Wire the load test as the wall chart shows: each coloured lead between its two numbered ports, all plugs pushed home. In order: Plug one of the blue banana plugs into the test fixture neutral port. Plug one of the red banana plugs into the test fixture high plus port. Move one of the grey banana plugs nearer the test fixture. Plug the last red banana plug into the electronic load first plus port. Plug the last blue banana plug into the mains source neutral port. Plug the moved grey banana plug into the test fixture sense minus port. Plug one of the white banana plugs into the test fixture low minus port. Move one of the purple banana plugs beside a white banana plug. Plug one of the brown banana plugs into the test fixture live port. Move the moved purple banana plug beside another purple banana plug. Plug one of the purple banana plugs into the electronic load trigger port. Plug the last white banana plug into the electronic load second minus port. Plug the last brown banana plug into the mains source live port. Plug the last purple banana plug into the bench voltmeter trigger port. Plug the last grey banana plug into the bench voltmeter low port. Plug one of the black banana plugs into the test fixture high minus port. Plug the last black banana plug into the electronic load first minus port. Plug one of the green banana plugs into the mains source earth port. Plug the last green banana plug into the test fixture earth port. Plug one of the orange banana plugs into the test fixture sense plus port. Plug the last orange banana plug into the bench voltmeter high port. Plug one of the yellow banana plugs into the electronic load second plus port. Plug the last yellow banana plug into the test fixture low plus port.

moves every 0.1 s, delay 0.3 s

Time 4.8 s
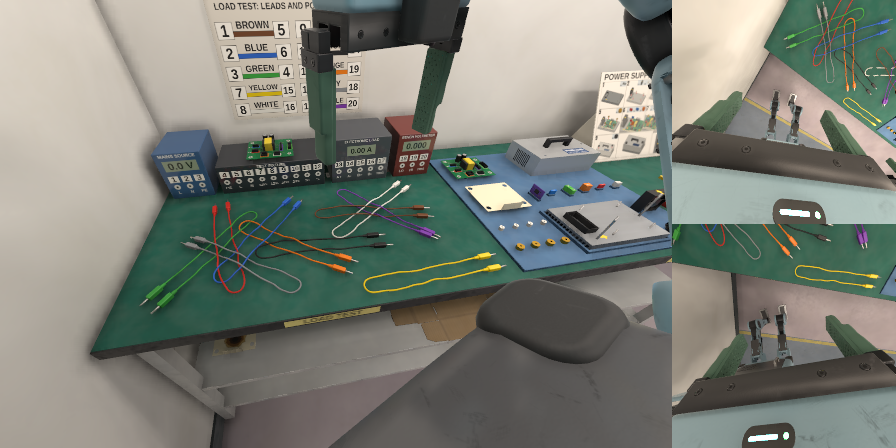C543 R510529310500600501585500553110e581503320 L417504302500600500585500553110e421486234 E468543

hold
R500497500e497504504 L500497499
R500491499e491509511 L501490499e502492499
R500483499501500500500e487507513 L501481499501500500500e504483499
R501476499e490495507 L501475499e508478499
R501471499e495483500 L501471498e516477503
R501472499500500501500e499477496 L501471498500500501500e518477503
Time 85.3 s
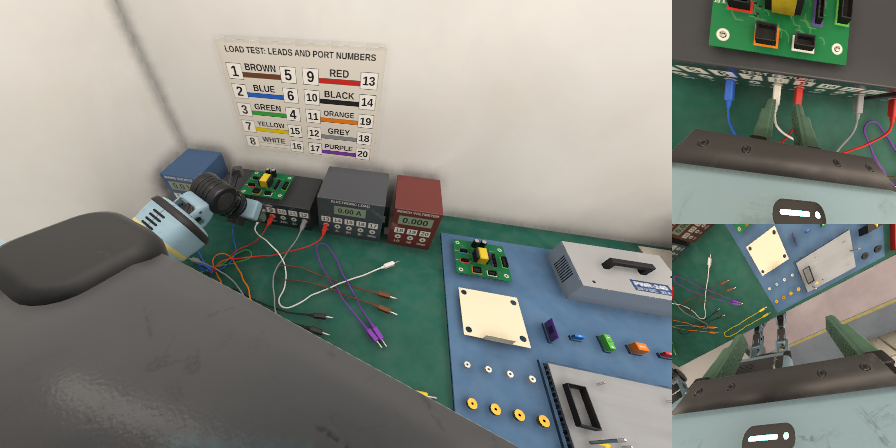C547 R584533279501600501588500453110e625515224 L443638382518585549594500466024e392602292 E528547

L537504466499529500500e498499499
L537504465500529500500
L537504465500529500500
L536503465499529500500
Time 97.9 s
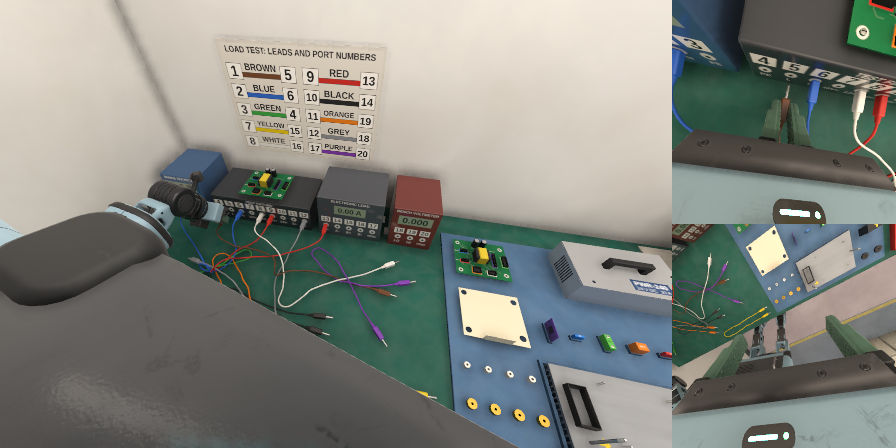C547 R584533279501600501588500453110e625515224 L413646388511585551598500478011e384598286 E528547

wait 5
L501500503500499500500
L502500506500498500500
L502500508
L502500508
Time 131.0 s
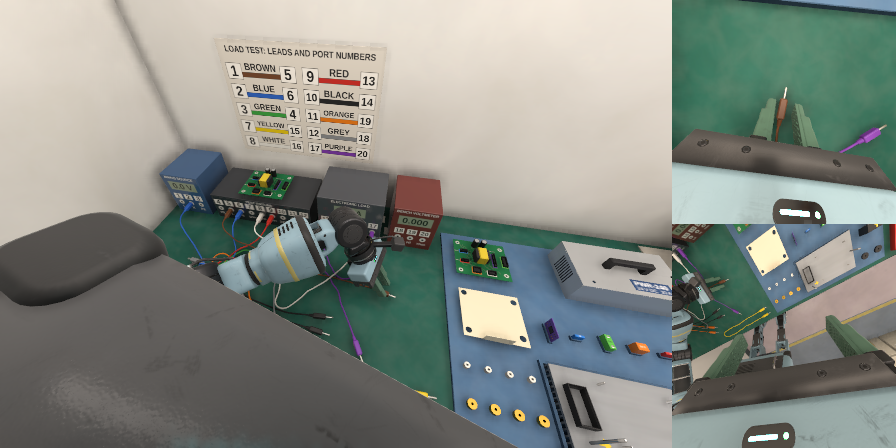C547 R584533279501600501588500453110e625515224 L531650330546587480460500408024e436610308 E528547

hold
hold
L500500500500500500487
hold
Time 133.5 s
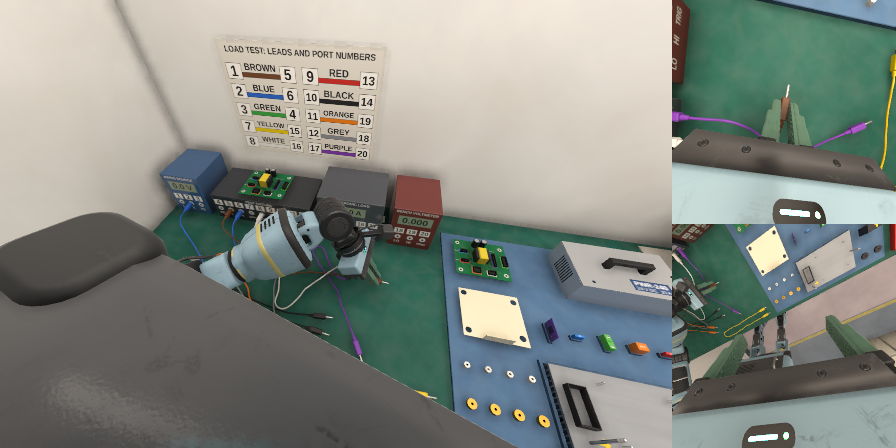C547 R584533279501600501588500453110e625515224 L522640333548587488475500403011e427609308 E528547

L439492520500483500500e451482482
L440494522500483500500e454479482
L440496523500484500500e458477482
L440498524500484500500e462476481
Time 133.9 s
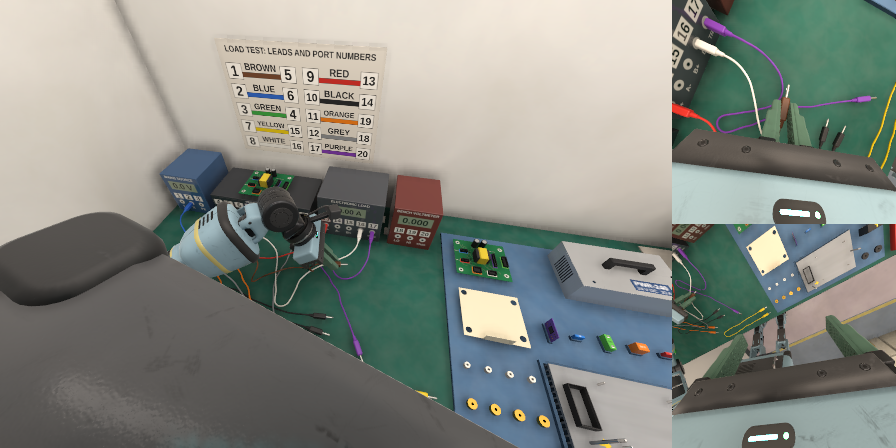C547 R584533279501600501588500453110e625515224 L496635341551586501502500400011e403604301 E528547

L440498525500484500500e467476481
L440499525500485500500e473479481
L440500525500485501500e478483481
L439500525501484501500e483488482
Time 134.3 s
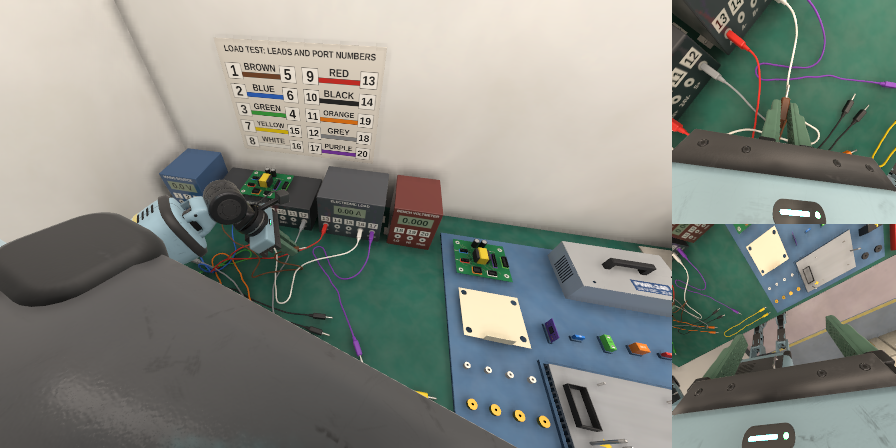C547 R584533278501600501588500453110e625515224 L470633351549586513526499403011e385594293 E528547

L439500525501484500500
L439501525502484501500
L440500526504483503500
L440503527505482505500
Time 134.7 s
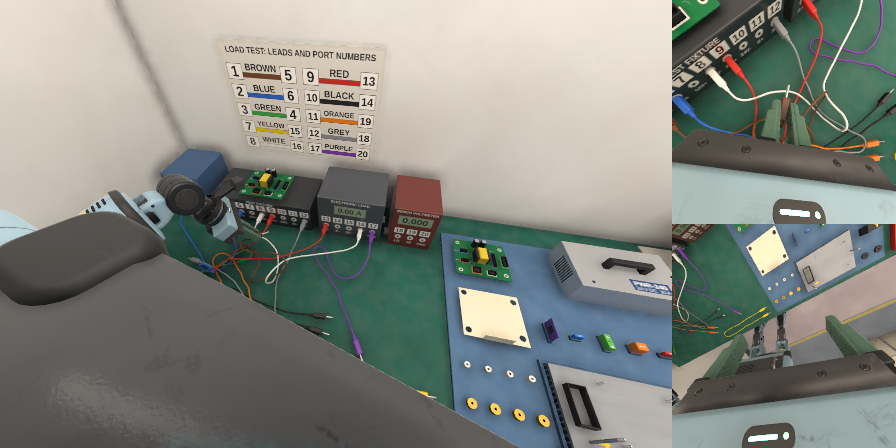C547 R584533279501600501588500453110e625515224 L444632362545586524548500412011e375587285 E528547

L439505527506482506500
L439506528507481508500
L439507528507479509500
L439507528506479508500
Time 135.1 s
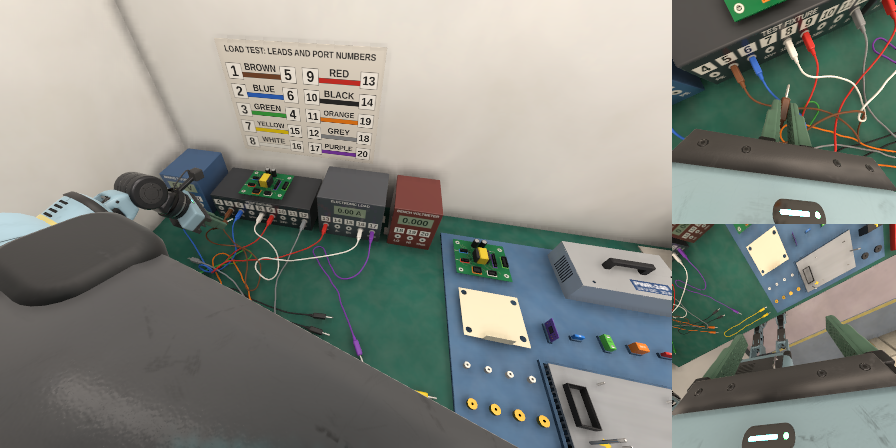C547 R584533279501600501588500453110e625515224 L417633373534586538568505427011e372585280 E528547

L439508528504479506500
L442511528503479504500
L449514526502480502500
L468518520501485501500
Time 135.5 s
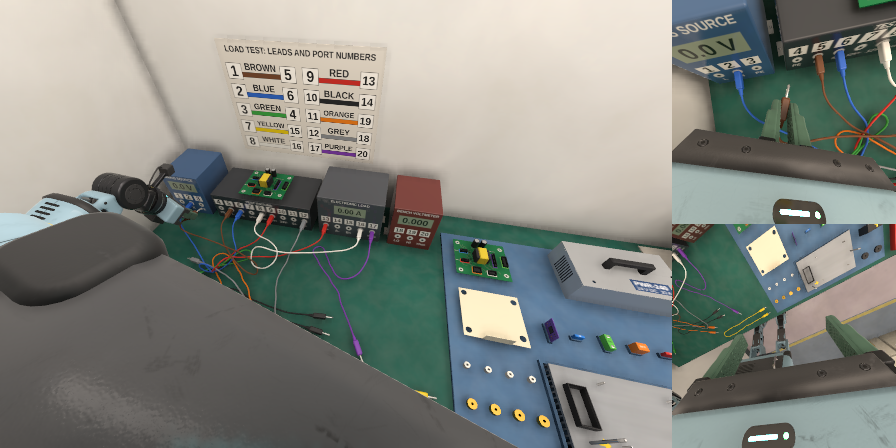C547 R584533279501600501588500453110e625515224 L391636384512584553585519451011e372586280 E528547

L487520514500491501500
L498514509500496501500
L501504506
hold
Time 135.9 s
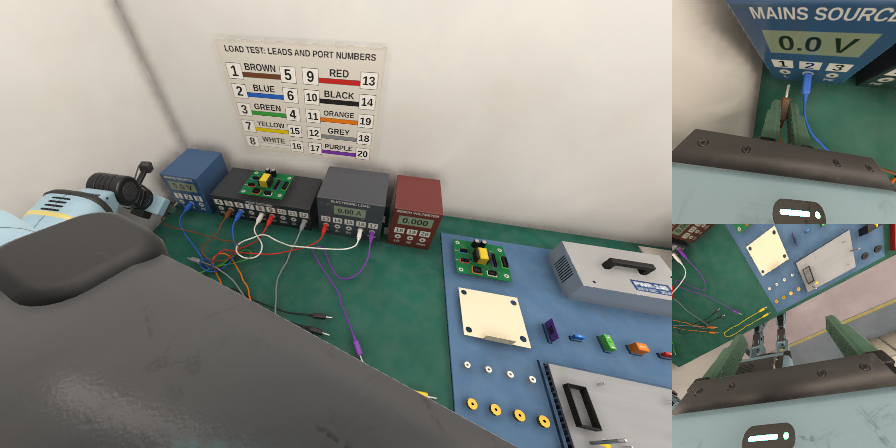C547 R584533279501600501588500453110e625515224 L370643395493583555595523477011e378588289 E528547

hold
hold
L501501504500499500500
L502501507500498500500
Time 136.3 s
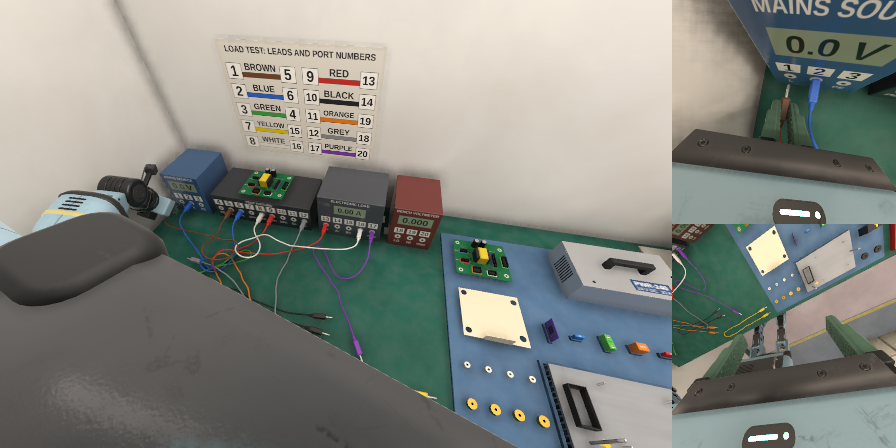C547 R584533279501600501588500453110e625515224 L370645397492583555595524479011e379588291 E528547

L502501508
L502500509
L502500510
L502500510
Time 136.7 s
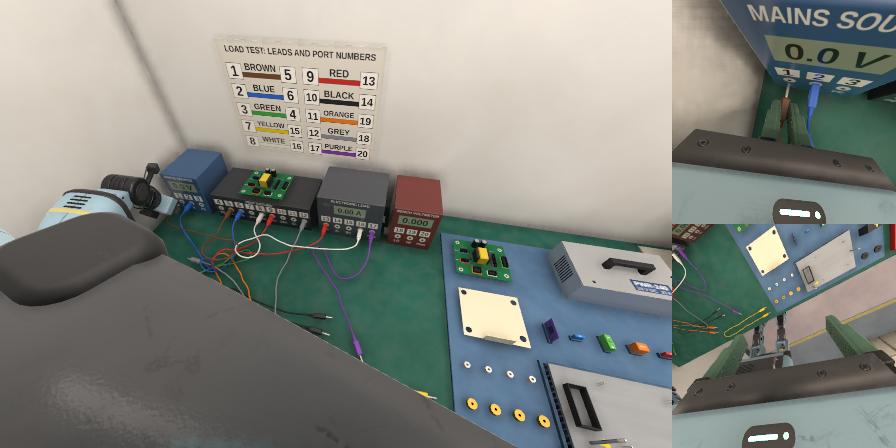C547 R584533279501600501588500453110e625515224 L370645399491583555595523480011e380588292 E528547

hold
L501498504
hold
hold
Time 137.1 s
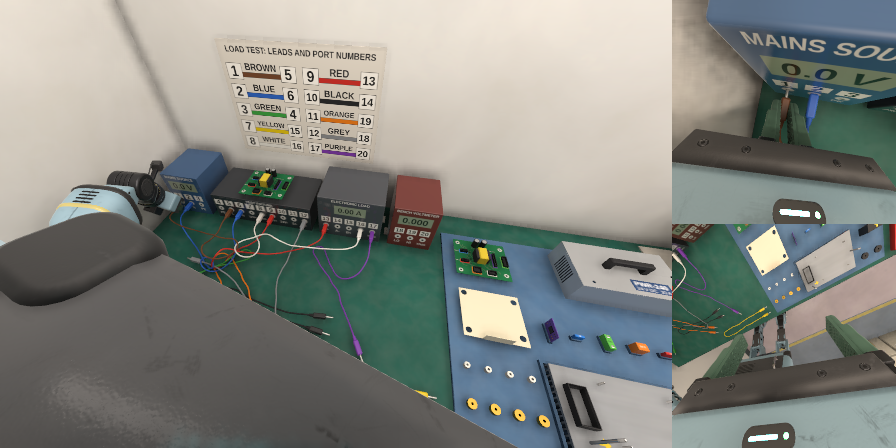C547 R584533279501600501588500453110e625515224 L371646402491584554595523480011e383589297 E528547

L501498505
L502499508
L502499510
L502499512
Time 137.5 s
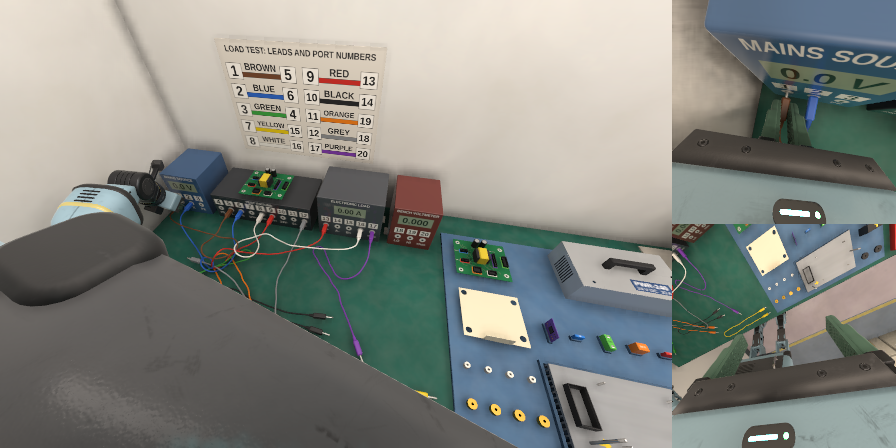C547 R584533279501600501588500453110e625515224 L371646403491584554595523480011e384589298 E528547

hold
hold
L500499504
L500499501
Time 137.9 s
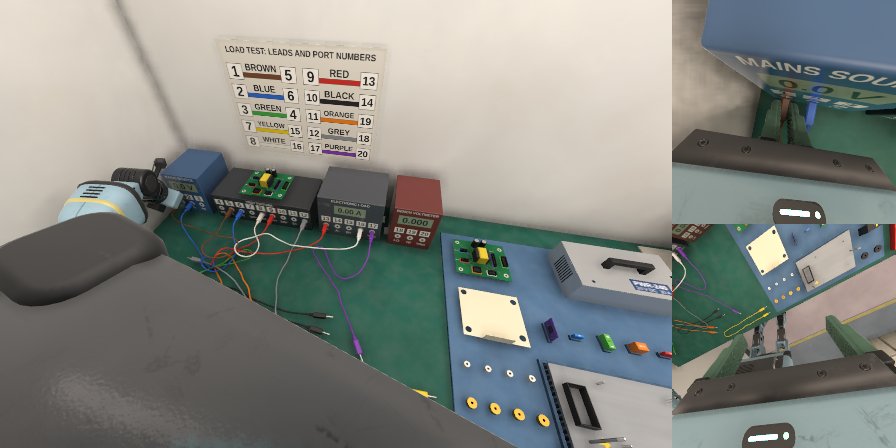C547 R584533279501600501588500453110e625515225 L372646405491584553595523480011e385588301 E528547

L500499500
hold
hold
L500498501501500500513
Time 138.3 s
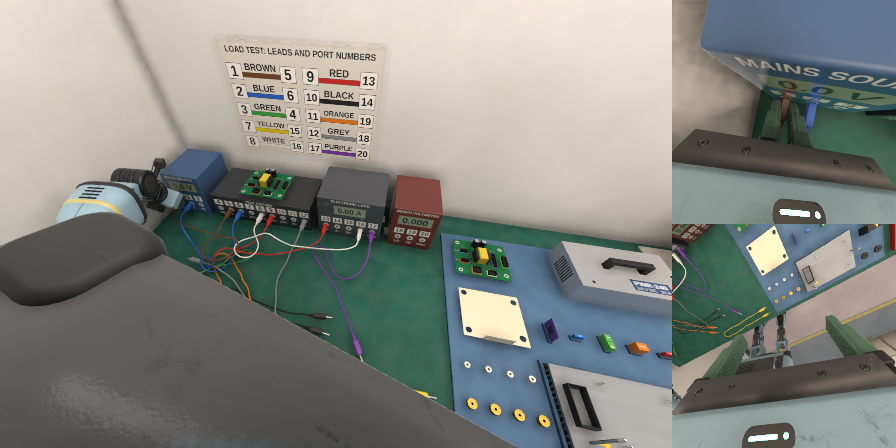C547 R584533279501600501588500453110e625515224 L372646404490584554595523480011e385588299 E528547

hold
L500499500
hold
L500500499
L499495493500501500500
